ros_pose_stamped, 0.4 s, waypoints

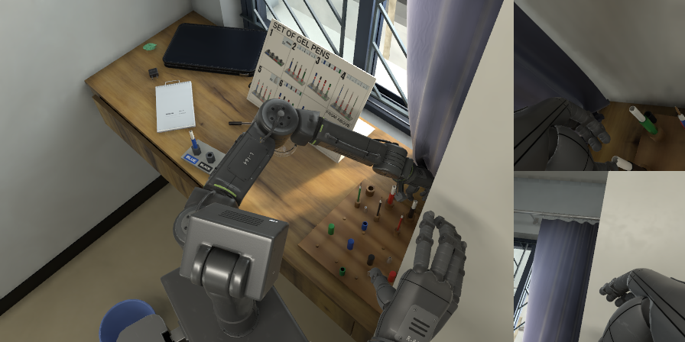R 237 -122 1640, 53 74 -42, 65 -3 76, 81, tips 13 -10 103, 18 89 104, 3 90 105, -11 90 102, -24 88 86. L 637 157 1027, 0 0 -100, -94 34 0, 19, tips 12 -23 105, 20 -55 106, 5 -55 105, -8 -33 55, -18 -33 50. Base. Camera 5 -276 2165, 22 53 -82, 87 -49 -8
right_pose: {position: {x: 0.2369, y: -0.1222, z: 1.6396}, orientation: {x: 0.474, y: 0.697, z: 0.538, w: 0.013}}
right_gripper: {position: 0.0806}
right_thumb: {thumb_x: 0.0126, thumb_y: -0.0104, thumb_z: 0.1033}
right_index: {index_x: 0.0177, index_y: 0.0890, index_z: 0.1043}
right_middle: {middle_x: 0.0033, middle_y: 0.0896, middle_z: 0.1053}
right_ring: {ring_x: -0.0105, ring_y: 0.0899, ring_z: 0.1022}
right_little: {little_x: -0.0237, little_y: 0.0879, little_z: 0.0858}
left_pose: {position: {x: 0.6367, y: 0.1565, z: 1.0269}, orientation: {x: -0.573, y: 0.820, z: -0.001, w: 0.001}}
left_gripper: {position: 0.0194}
left_thumb: {thumb_x: 0.0124, thumb_y: -0.0231, thumb_z: 0.1047}
left_index: {index_x: 0.0198, index_y: -0.0553, index_z: 0.1057}
left_middle: {middle_x: 0.0053, middle_y: -0.0550, middle_z: 0.1049}
left_ring: {ring_x: -0.0084, ring_y: -0.0335, ring_z: 0.0551}
left_little: {little_x: -0.0183, little_y: -0.0328, little_z: 0.0502}
base: {forward: 0.0000, left: 0.0000, turn_left: 0.000}

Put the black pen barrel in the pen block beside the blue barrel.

right_pose: {position: {x: 0.2368, y: -0.1220, z: 1.6396}, orientation: {x: 0.474, y: 0.697, z: 0.538, w: 0.013}}
right_thumb: {thumb_x: 0.0125, thumb_y: -0.0103, thumb_z: 0.1033}
left_pose: {position: {x: 0.6370, y: 0.1600, z: 0.9813}, orientation: {x: -0.570, y: 0.821, z: 0.000, w: -0.001}}
left_gripper: {position: 0.0198}
left_thumb: {thumb_x: 0.0127, thumb_y: -0.0228, thumb_z: 0.1039}
left_index: {index_x: 0.0199, index_y: -0.0551, index_z: 0.1056}
left_middle: {middle_x: 0.0053, middle_y: -0.0551, middle_z: 0.1057}
left_ring: {ring_x: -0.0084, ring_y: -0.0336, ring_z: 0.0548}
left_little: {little_x: -0.0181, little_y: -0.0328, little_z: 0.0503}
base: {forward: 0.0001, left: 0.0000, turn_left: 0.000}
